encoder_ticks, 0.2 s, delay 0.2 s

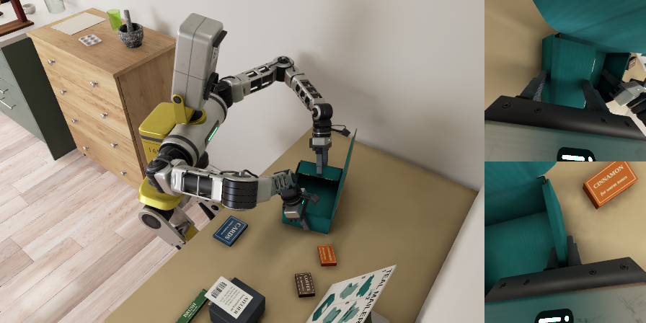R joints 111 19 -128 110 -110 55 -81, 470 -71 21, 43 0 -90, -1 -100 0, 9. L joints 95 57 -100 106 -76 53 -140, 471 155 82, 19 -50 -85, -11 -87 49, 70. Torso joints 306. Base. Camera 568 -917 1082, -27 69 -68, 94 33 -3
3313,2259,588,3295,796,2672,1129,9,3126,2697,908,3256,1184,2656,459,70,306,0,0,2048

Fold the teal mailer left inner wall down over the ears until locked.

3313,2257,587,3299,783,2673,1141,8,3197,2614,794,3339,884,2705,752,47,303,0,0,2048
